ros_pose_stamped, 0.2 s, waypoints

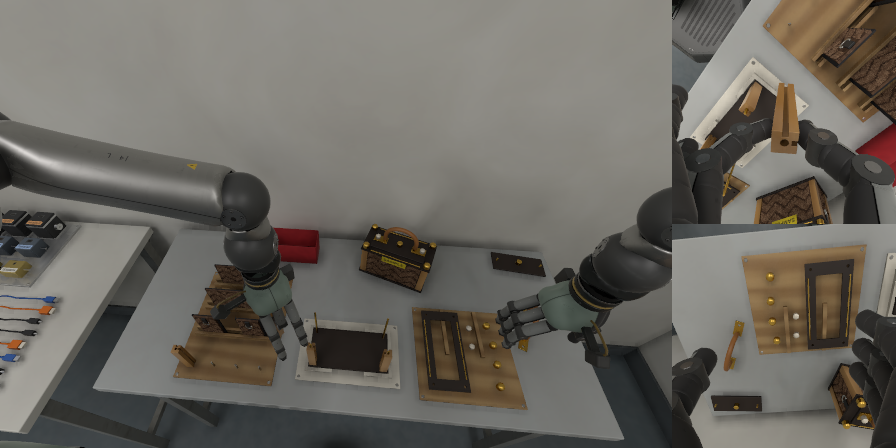R 392 -347 269, 1 1 -100, 0 100 1, 108, tips 0 -64 145, 23 62 147, 0 62 147, -23 62 147. L 399 155 239, 1 0 -100, 79 62 1, 12, tips 0 16 144, 23 -79 145, 0 -13 146, -23 -78 145. Base. Camera 133 6 828, 66 6 -75, 9 -100 0
right_pose: {position: {x: 0.3925, y: -0.3471, z: 0.2694}, orientation: {x: 0.000, y: 1.000, z: 0.003, w: 0.004}}
right_gripper: {position: 0.1077}
right_thumb: {thumb_x: 0.0000, thumb_y: -0.0637, thumb_z: 0.1447}
right_index: {index_x: 0.0230, index_y: 0.0617, index_z: 0.1466}
right_middle: {middle_x: 0.0000, middle_y: 0.0617, middle_z: 0.1466}
right_ring: {ring_x: -0.0230, ring_y: 0.0617, ring_z: 0.1466}
left_pose: {position: {x: 0.3991, y: 0.1552, z: 0.2388}, orientation: {x: 0.438, y: 0.899, z: 0.003, w: 0.001}}
left_gripper: {position: 0.0115}
left_thumb: {thumb_x: 0.0000, thumb_y: 0.0158, thumb_z: 0.1445}
left_index: {index_x: 0.0230, index_y: -0.0788, index_z: 0.1450}
left_middle: {middle_x: 0.0000, middle_y: -0.0134, middle_z: 0.1463}
left_ring: {ring_x: -0.0230, ring_y: -0.0782, ring_z: 0.1445}
base: {forward: 0.0000, left: 0.0000, turn_left: 0.000}

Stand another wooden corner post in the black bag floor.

right_pose: {position: {x: 0.3927, y: -0.3470, z: 0.2692}, orientation: {x: 0.000, y: 1.000, z: 0.003, w: 0.003}}
right_gripper: {position: 0.1081}
right_thumb: {thumb_x: 0.0000, thumb_y: -0.0638, thumb_z: 0.1446}
right_index: {index_x: 0.0230, index_y: 0.0621, index_z: 0.1465}
right_middle: {middle_x: 0.0000, middle_y: 0.0621, middle_z: 0.1465}
right_ring: {ring_x: -0.0230, ring_y: 0.0621, ring_z: 0.1465}
left_pose: {position: {x: 0.4105, y: 0.1128, z: 0.2393}, orientation: {x: 0.366, y: 0.931, z: 0.000, w: 0.002}}
left_gripper: {position: 0.0000}
left_thumb: {thumb_x: 0.0000, thumb_y: -0.0039, thumb_z: 0.1350}
left_index: {index_x: 0.0230, index_y: -0.0777, index_z: 0.1455}
left_middle: {middle_x: 0.0000, middle_y: 0.0170, middle_z: 0.1300}
left_ring: {ring_x: -0.0230, ring_y: -0.0782, ring_z: 0.1444}
base: {forward: 0.0001, left: 0.0002, turn_left: 0.000}
